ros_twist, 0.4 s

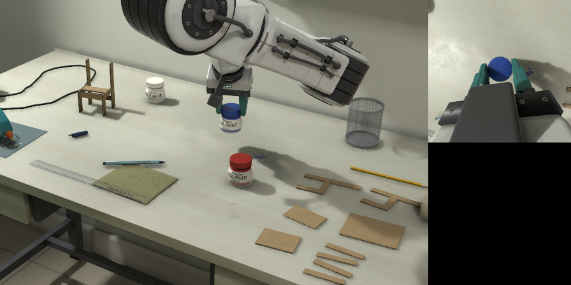R 572 566 103, 20 43 -88, 91 -41 0, 45. Camera 152 -842 783, 23 85 -47, 97 -25 2

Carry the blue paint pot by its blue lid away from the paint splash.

twist: {linear: {x: -0.090, y: -0.078, z: 0.033}, angular: {x: 0.00, y: 0.00, z: 0.02}}
gripper: {position: 0.035}
